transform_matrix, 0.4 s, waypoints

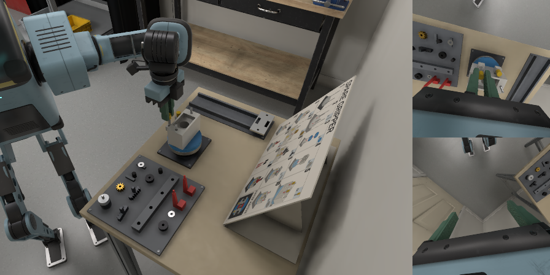R 429 -55 1186, 0 0 -100, 0 100 0, 110. L 330 457 993, 0 0 -100, -54 84 0, 12. Base. Camera 904 254 1554, -59 34 -74, 47 88 3
right matrix: -1.000 0.001 0.000 0.429 0.001 1.000 0.001 -0.055 0.000 0.001 -1.000 1.186; gripper: 0.110
left matrix: -0.839 -0.543 -0.005 0.330 -0.543 0.839 -0.004 0.457 0.006 -0.001 -1.000 0.993; gripper: 0.012
base: 0.000 0.000 0.000

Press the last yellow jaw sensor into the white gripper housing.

right matrix: -1.000 0.001 0.000 0.429 0.001 1.000 0.001 -0.054 0.000 0.001 -1.000 1.186
left matrix: -0.839 -0.544 -0.005 0.331 -0.544 0.839 -0.005 0.457 0.007 -0.002 -1.000 0.985; gripper: 0.006
